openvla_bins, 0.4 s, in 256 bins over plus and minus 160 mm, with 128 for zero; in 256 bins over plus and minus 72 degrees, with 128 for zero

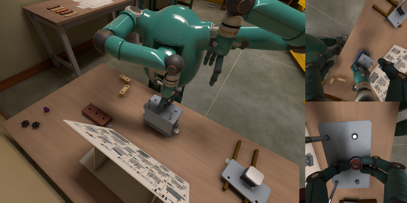R 63 20 716, -6 66 75, 57 -60 57, 20, tips 0 -21 130, 12 17 130, -12 15 130. L 225 -119 583, -6 66 75, -14 74 -66, 107, tips 0 63 145, 12 -62 146, -12 -62 146. Base. Camera 682, 6 -65 -75

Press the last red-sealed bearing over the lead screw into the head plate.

128 129 130 128 128 128 10 128 128 128 128 128 128 128 128 128 128 128 128 128 128 128 217 128 128 128 128 128 128 128 128 128 128 128 128
